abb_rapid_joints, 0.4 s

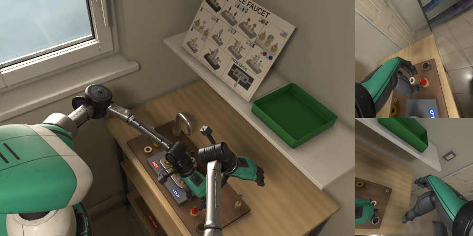R joints 102 17 -86 84 -117 82 -112, 570 27 327, 0 0 -100, 100 0 0, 96, tips 15 -12 123, 21 106 124, 4 106 125, -13 107 122, -28 104 102. L joints 76 55 -94 104 80 -38 -7, 479 118 95, -1 -1 -100, -57 82 -1, 28, tips 15 -25 124, 23 -69 125, 7 -69 125, -10 -40 66, -22 -39 59. Torso joints 301. Base. Camera 195 -479 1237, 22 65 -73, 95 -31 2
T_ROB_R: MoveAbsJ [101.5,17.1,-86.5,84.2,-117.4,82.0,-111.8], vmax, fine, tool0;
T_ROB_R: g_MoveTo 96.0;
T_ROB_R: Set_thumb [14.9,-12.0,123.1];
T_ROB_R: Set_index [21.1,105.6,124.2];
T_ROB_R: Set_middle [3.9,106.3,125.3];
T_ROB_R: Set_ring [-12.5,106.7,121.6];
T_ROB_R: Set_little [-28.2,104.4,102.2];
T_ROB_L: MoveAbsJ [76.1,54.6,-93.6,103.6,80.4,-37.9,-7.1], vmax, fine, tool0;
T_ROB_L: g_MoveTo 28.4;
T_ROB_L: Set_thumb [15.3,-25.1,124.1];
T_ROB_L: Set_index [23.4,-68.5,125.2];
T_ROB_L: Set_middle [6.5,-68.6,125.0];
T_ROB_L: Set_ring [-10.1,-40.2,65.9];
T_ROB_L: Set_little [-21.6,-38.8,59.5];
Set_torso [301.3];
Set_base [0.0,0.0,0.0];

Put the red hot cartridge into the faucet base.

T_ROB_L: MoveAbsJ [75.6,54.3,-94.0,103.4,78.4,-37.4,-5.6], vmax, fine, tool0;
T_ROB_L: g_MoveTo 28.2;
T_ROB_L: Set_thumb [15.4,-24.5,124.1];
T_ROB_L: Set_middle [6.5,-68.7,124.9];
T_ROB_L: Set_ring [-10.1,-40.2,66.1];
T_ROB_L: Set_little [-21.6,-39.1,59.9];
